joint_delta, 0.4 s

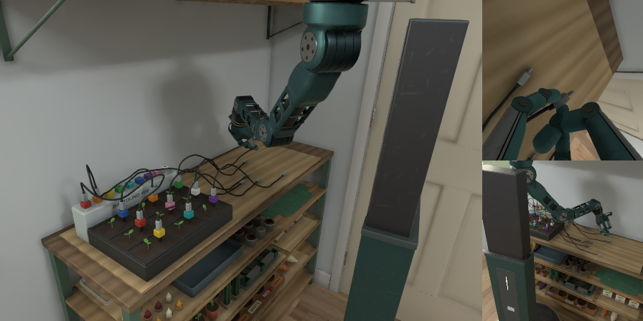R joints 41 33 68 0 -69 110, 453 -444 954, -23 -60 -77, -90 -17 40, 16, tips 0 -12 154, -18 -11 99, -13 7 151. Torso joints 774. Base. Camera -101 779 1476, 41 -82 -41, -89 -46 3

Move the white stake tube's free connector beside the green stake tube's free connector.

R497519328498654509485t500518490i500500500m523487483 B500500500
